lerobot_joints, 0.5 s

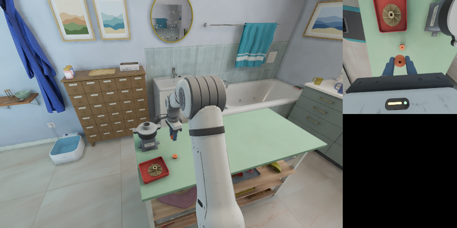R joints 1 32 94 0 54 -104, 624 -11 1022, -1 0 -100, 97 23 -1, 29. Torso joints 547. Camera 11 132 1598, 81 -18 -55, -21 -98 0
{"j1.pos": 1.1, "j2.pos": 32.2, "j3.pos": 94.3, "j4.pos": -0.2, "j5.pos": 53.8, "j6.pos": -104.2, "grip.pos": 26, "t1.pos": 546.8}

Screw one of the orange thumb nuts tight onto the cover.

{"j1.pos": -1.1, "j2.pos": 39.6, "j3.pos": 79.9, "j4.pos": -0.1, "j5.pos": 60.7, "j6.pos": -123.4, "grip.pos": 0, "t1.pos": 546.8}
